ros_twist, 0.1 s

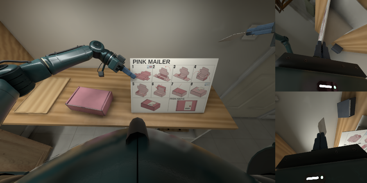R 521 -430 387, 85 20 -49, -48 -11 -87, 0. L 493 21 192, -29 -81 -51, 88 -1 -48, 3. Base. Head 0 50. Camera 106 0 530, 64 0 -76, 0 -100 0

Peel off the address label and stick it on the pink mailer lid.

right_twist: {linear: {x: -0.005, y: 0.000, z: -0.001}, angular: {x: 0.00, y: 0.00, z: 0.00}}
right_gripper: {position: 0.000}
left_twist: {linear: {x: 0.000, y: 0.000, z: 0.000}, angular: {x: 0.00, y: 0.00, z: 0.00}}
left_gripper: {position: 0.004}
cmd_vel: {linear: {x: 0.000, y: 0.000}, angular: {z: 0.00}}
head: {pan: 0.00, tilt: 0.00}
